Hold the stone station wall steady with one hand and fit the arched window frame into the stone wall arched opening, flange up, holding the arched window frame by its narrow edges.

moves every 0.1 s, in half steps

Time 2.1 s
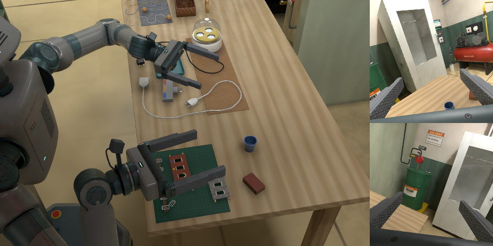C546 R510681402591507542542486411128e445751335 L515718518589507455455513412128e413743616

R498498500500500500489 L498498500500500500494
R505510505497500505500 L499506490500502502500
R518530516493498509481 L500516474503508504493
R530556528486496518500 L502532453505514507500
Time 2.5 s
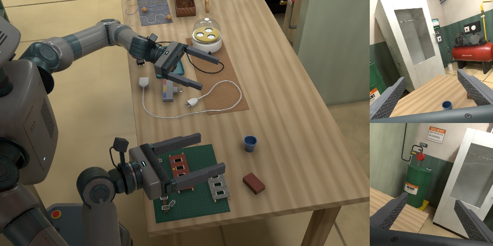C546 R512684403590511542543485411107e446751335 L515720515588509453452513413116e414743615

R538578539481494527489 L506544437507520509495
R532592546476492532500 L506554427510522511500
R521598548474492534489 L506560423510526513494
R504600548475490536500 L504560423510526513500
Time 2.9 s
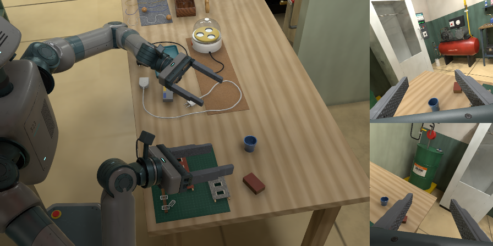C546 R517698410585531543550481415085e449749338 L517729504581516444442514420105e421744612

R490600546475490536489 L504560425510528513494
R478600545475490536500 L502562427512528513500e547494473
R468600545477488535489e515482510 L502562429512528513494
R460598544477488535500e510470497 L501562431510528515500e551476475
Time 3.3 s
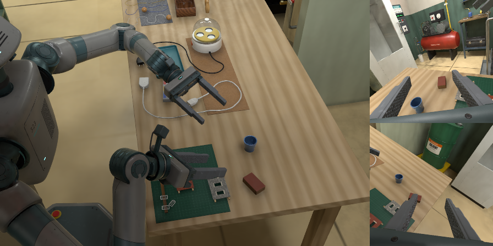C546 R515716419573554541559481421063e453746341 L518740491569526432428514432093e429743607

R451598539477488535489e506458483 L501560433510528515495e554450481
R445598538477488535500e506452481 L500560437510528513500e556430482
R440598534477488535489e509462491 L498560442510528513494e560416480
R444586530480488533500e510474501 L498552452510526511500e556412478
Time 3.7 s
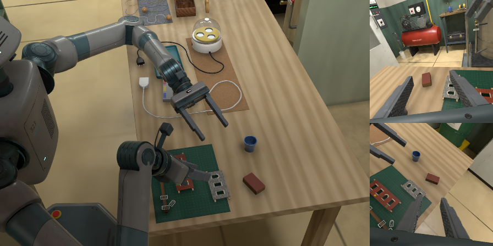C546 R505736426555576535569483429041e454739338 L519753478552536422415510448082e438733604

R455568522485490526500e508478501 L499540464507520509500e549412477
R464550517489492520500e506482499 L498530472505516507500e545398478
R467542512490492517500e506490503 L495524475505514507500e548380469
R469540512492492515495e507500509 L497524476505512505500e553360459
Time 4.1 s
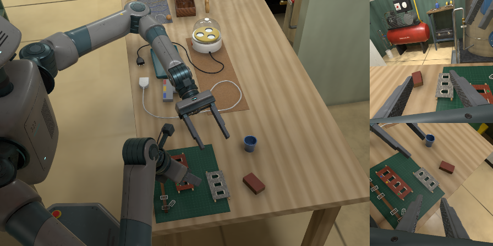C546 R498746429543584532574487434036e455735338 L519758473542540419410508457082e447716600

R471540512492494515500e507498507 L494526471505512505497
R473540510492494515500e507486505 L495526478505512505500
R473538510492494515500e506484503 L499522490505510505500
R473536510492494515500 L503520495507508505500
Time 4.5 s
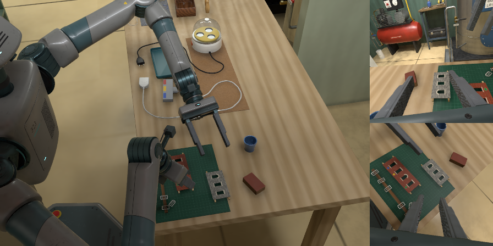C546 R494753431534590529578491438036e456734339 L519763469535542417407506464079e456691588

R473540510492494515500 L499524492507510505500
R466558515489490522500e510498513 L495536480507518507500
R460578516486488528500e512502516 L496548472507522509500e549464399
R462592515487490524500e506518517 L495556466508522511500e547498413
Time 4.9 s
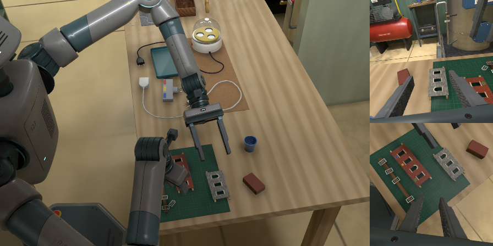C546 R488765434520595524582497443036e458733341 L519769466524547415403503474079e463678573

R468596514492494515500 L495560466507516509500e539532442
R480584513 L498552472e528548470
R487564510 L499542480e519552489
R495538505500500500500 L500524488e510540501
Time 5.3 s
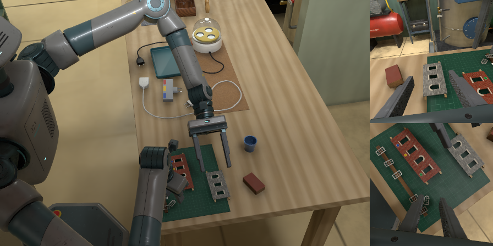C546 R485778436515597521583500444036e457740343 L519778462518550415402500479079e468685566

R496516503 Le506522499
hold
L498500500
hold
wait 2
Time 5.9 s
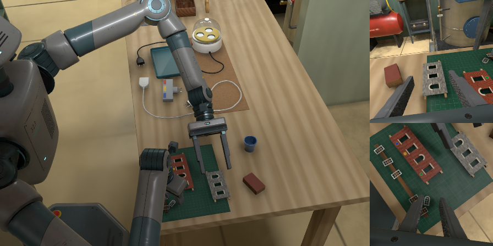C546 R485780436515597521583500444036e457742343 L519779461518550415402500479079e468687567

R498496500 L496496501
hold
hold
hold
R497502505500500500464
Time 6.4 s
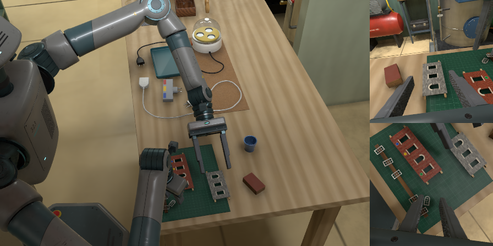C546 R485780436515597521583500444036e457742343 L519779461518550415402500479079e468687567

R495506509
R491512511
R491518511
R493520509
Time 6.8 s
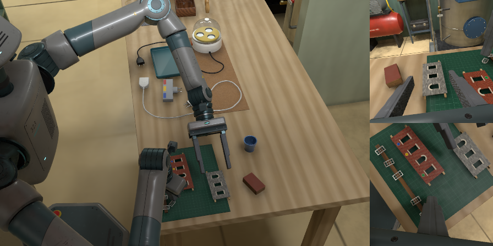C546 R484782438515597521583500444000e457743344 L519779461518550415402500479079e468687567

R495522507
R497518505
R496516503
R498512502
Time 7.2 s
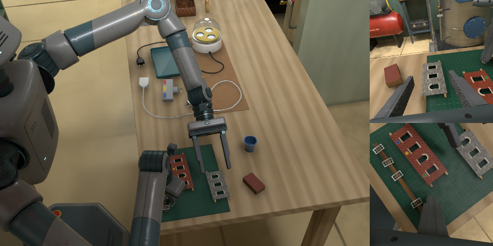C546 R484786438515597521583500444000e456745345 L519779461518550415402500479079e468687567

R498510500
R498506500
hold
R502500498
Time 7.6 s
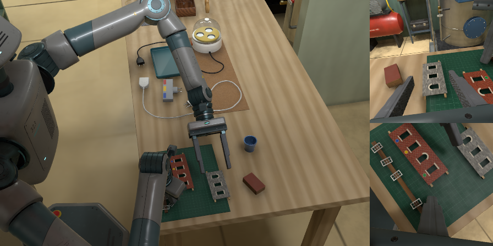C546 R484787439515597521583500444000e456746345 L519779461518550415402500479079e468687567

R505498495
R509498495
R509498495
hold
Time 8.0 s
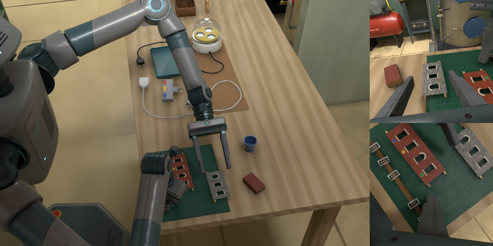C546 R485787438515597521583500444000e456746344 L519779461518550415402500479079e468687567

hold
R498492500
R498488500500500500524
R498486500
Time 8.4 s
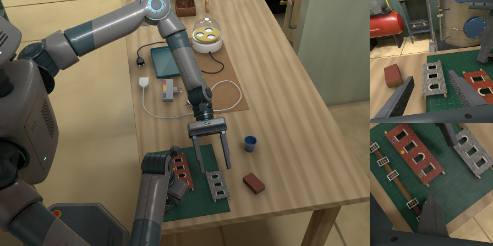C546 R486787438515597522583500444007e456746344 L519779461518550415402500479079e468687567

R498486500
hold
hold
hold
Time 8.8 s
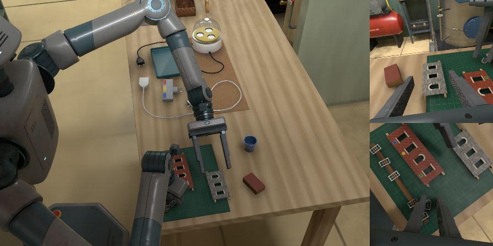C546 R486785438514597522583500444024e456745344 L519779461518550415402500479079e468687567

hold
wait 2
R494500503500500500496 L496504499500502500495
R492502503 L495512497500502500488
R492506503 L495522495e507526495
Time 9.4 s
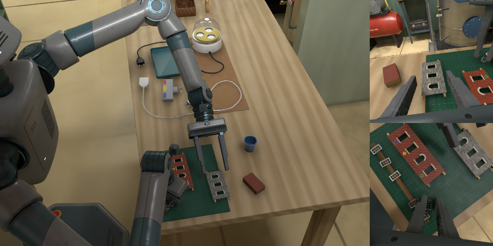C546 R485785438514597522583500444020e456745345 L519781461518550415402500480067e468688567

R494510503 L497526494500502500500e508532497
R496512503 L497524496e506530499
R496510503 L498520498e504528501
R496506501 Le502518502
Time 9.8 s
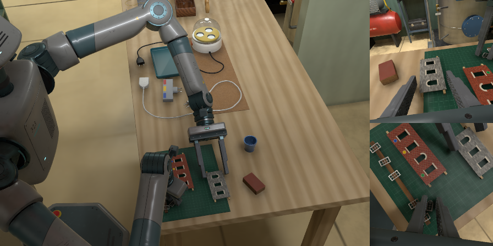C546 R485788438514597521583500444020e456746345 L519785460517550415402500481067e469693567

R498504500
hold
hold
hold
hold
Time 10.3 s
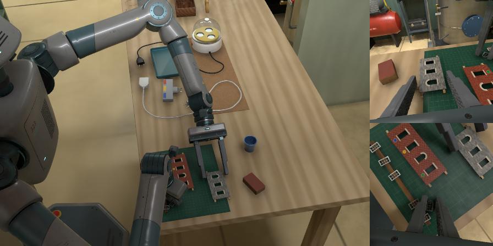C546 R485788438514597522583500444020e456746345 L519785460517550415402500481067e469694568

R498500500500500500497 L498498500502500500497
L498498500502500500496
R498500500500500500497
L496500501500500500497
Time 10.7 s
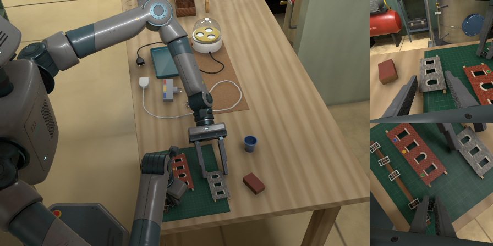C546 R485788438514597521583500444014e456746345 L519785460517550415402500481060e469693567

R498500500500500500497
L498498500500500500497
hold
R498500500500500500496 L498498500500500500497
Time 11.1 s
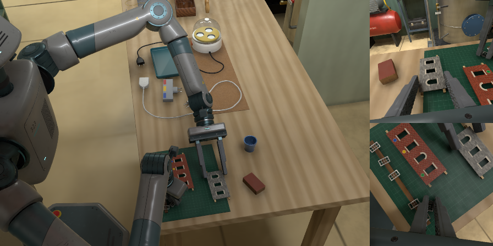C546 R485788438514597521583500444014e456746345 L519785460517550415402500481058e469693567

R498500500500500500509
hold
L498498500500500500496
R498498500 L498498500500500500509
R498494500
R498488500
R500482500
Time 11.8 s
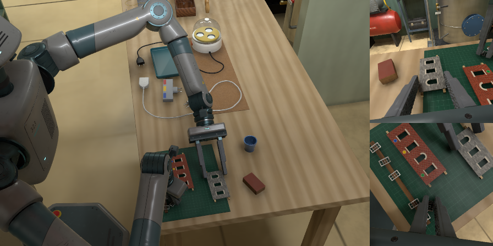C546 R485787438514597521583500444014e456746345 L519785460517550415402500481058e469693567

hold
hold
R498496500
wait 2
R502486502502506498500
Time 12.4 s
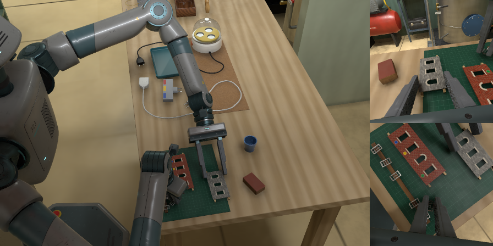C546 R485786438514597521583500444014e456745345 L519785460517550415402500481058e469693567

R509474507504514497500
R520462515508524497500
R534458526509532495500
R549460536511536492500
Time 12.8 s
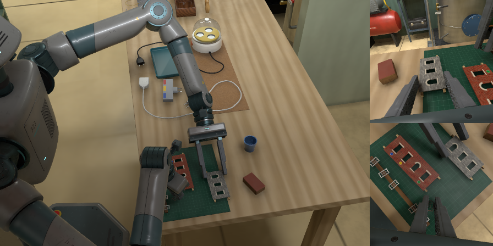C546 R488780440519596523575501434014e458744347 L519785460517550415402500481058e469693567

R560466542511538492500
R569472547511540490500
R575476550509540491500
R578484552509540489500
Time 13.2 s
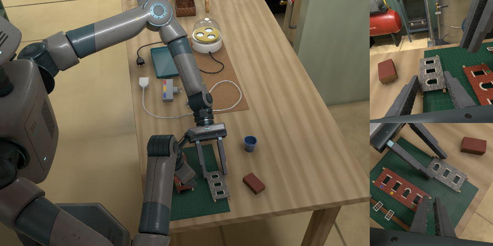C546 R500775448528593523558503418014e464743356 L519785460517550415402500481058e469693567

R578490552509538489500
R573500549509538489500
R568508543508538487500
R557516537508538487500
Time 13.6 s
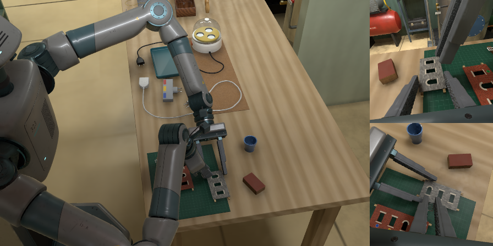C546 R514775457539590520537504407014e468745367 L519785460517550415402500481058e469693567

R546524528506534487500
R531532518505524491500
R520534511
R509526505502506498500
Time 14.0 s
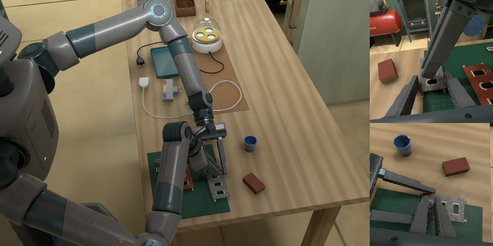C546 R520779461546587516522506403014e469749373 L519785460517550415402500481058e469693567

R503512504500502498500
hold
R498498500
hold
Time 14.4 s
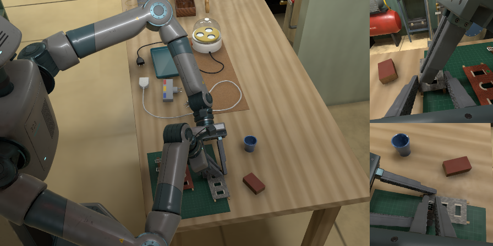C546 R521782462547587515521505402014e468750374 L519785460517550415402500481058e469693568

hold
hold
R498498498
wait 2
R498502498
R498504500500500502500
R498508502501498504500
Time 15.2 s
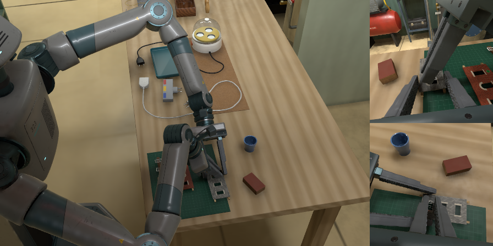C546 R521783462546587515521506402014e468750374 L519785460517550415402500481058e469693567

R496508503
R496508503
R496506501
R498506500
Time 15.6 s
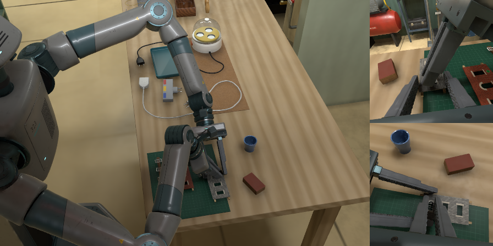C546 R521784462545588516522506403014e468751374 L519785460517550415402500481058e469693567

R498504498
hold
R495500497
hold
